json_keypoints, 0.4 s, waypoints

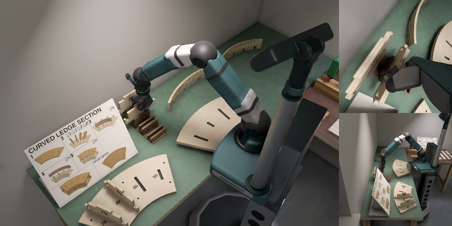R 603 103 114, 22 56 -80, -30 -74 -60, 0, tips 43 44 80, 19 35 74, 6 36 72. Base. Camera -184 860 1322, 41 -52 -75, -79 -61 0
{"arm": {"points": [577.0, 35.5, 210.3, 606.3, 110.0, 120.4, 600.4, 95.1, 108.4], "thumb": [43.5, 44.4, 79.5], "index": [19.5, 35.0, 73.8], "middle": [5.8, 35.7, 72.3]}, "base": [0.0, 0.0, 0.000]}

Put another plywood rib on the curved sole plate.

{"arm": {"points": [559.3, 34.1, 251.9, 581.6, 111.0, 162.0, 577.1, 95.7, 150.0], "thumb": [38.2, 46.5, 78.1], "index": [19.6, 35.1, 73.3], "middle": [5.5, 35.6, 72.4]}, "base": [-0.1, 0.0, 0.000]}
